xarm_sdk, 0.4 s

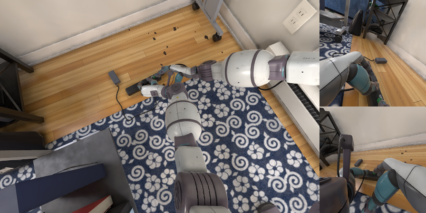R 861 76 58, -13 73 -67, 98 19 1, 119, tips 21 -14 152, 30 130 154, 6 129 155. L 927 178 46, 79 2 -62, 2 -100 0, 10, tips 26 -37 153, 24 -79 154, 9 -55 79. Camera 530 215 844, 27 -7 -96, -40 -92 -5
right.set_servo_cartesian([860.9, 76.2, 58.2, 178.7, -47.7, 102.1])
right.set_gripper_position(850)
right.move_thumb(21.3, -13.7, 151.9)
right.move_index(29.9, 129.6, 153.6)
right.move_middle(5.6, 129.1, 154.7)
left.set_servo_cartesian([926.5, 177.8, 46.1, 179.9, -51.8, 1.4])
left.set_gripper_position(68)
left.move_thumb(26.4, -37.1, 153.1)
left.move_index(23.9, -79.1, 154.1)
left.move_middle(8.7, -55.1, 79.0)

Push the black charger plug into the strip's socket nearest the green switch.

right.set_servo_cartesian([859.4, 75.8, 52.8, 180.5, -47.7, 100.7])
right.move_thumb(21.2, -13.5, 151.9)
right.move_index(30.0, 129.5, 153.6)
right.move_middle(2.5, 128.8, 155.5)
left.set_servo_cartesian([933.2, 177.3, 52.0, 179.9, -51.9, 1.4])
left.set_gripper_position(0)
left.move_thumb(24.5, -61.6, 145.1)
left.move_index(27.1, -56.8, 146.4)
left.move_middle(8.7, -55.1, 78.9)
